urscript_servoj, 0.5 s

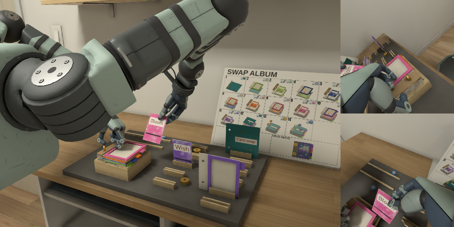R joints 121 33 45 95 27 -22 -4, 529 -98 162, -40 54 -74, 90 5 -44, 0, tips 13 33 105, 18 43 105, 3 42 105, -11 40 103. L joints 112 21 43 101 13 -29 -87, 416 28 81, -21 5 -98, 1 100 5, 24, tips 13 -14 91, 14 -64 91, 5 -37 62, -8 -34 55. Torso joints 710. Base. Camera -209 -526 470, 83 45 -33, 47 -88 -3
servoj([2.1034, 0.5753, 0.7845, 1.6591, 0.4750, -0.3924, -0.0682]) # right
rq_move(255) # right
set_thumb([0.013, 0.033, 0.105]) # right
set_index([0.018, 0.043, 0.105]) # right
set_middle([0.003, 0.042, 0.105]) # right
set_ring([-0.011, 0.040, 0.103]) # right
servoj([1.9604, 0.3666, 0.7470, 1.7648, 0.2340, -0.5005, -1.5143]) # left
rq_move(180) # left
set_thumb([0.013, -0.014, 0.091]) # left
set_index([0.014, -0.064, 0.091]) # left
set_middle([0.005, -0.037, 0.062]) # left
set_ring([-0.008, -0.034, 0.055]) # left
set_torso([0.710])
set_base([0.000, 0.000, 0.0000])

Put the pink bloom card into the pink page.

servoj([2.0961, 0.5589, 0.7920, 1.6531, 0.4870, -0.4243, -0.0456]) # right
set_thumb([0.013, 0.045, 0.100]) # right
set_index([0.017, 0.035, 0.102]) # right
set_middle([0.003, 0.040, 0.104]) # right
set_ring([-0.010, 0.038, 0.102]) # right
servoj([2.0079, 0.4126, 0.7708, 1.7933, 0.2742, -0.5266, -1.5233]) # left
rq_move(179) # left
set_ring([-0.008, -0.033, 0.055]) # left
set_torso([0.711])
set_base([0.000, 0.000, 0.0002])
